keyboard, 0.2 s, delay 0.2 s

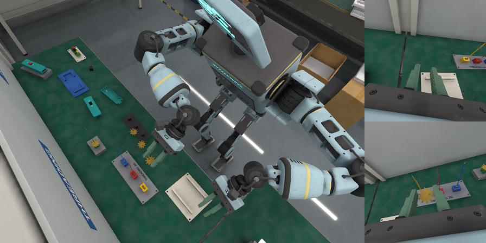R -71 734 294, -62 56 -55, -65 2 76, 35. L 122 780 138, -71 57 -41, -50 0 87, 24. Base. Camera 1702, 5 85 53, 100 -6 0

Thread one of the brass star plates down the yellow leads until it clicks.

R> a4 r2 s11 x10
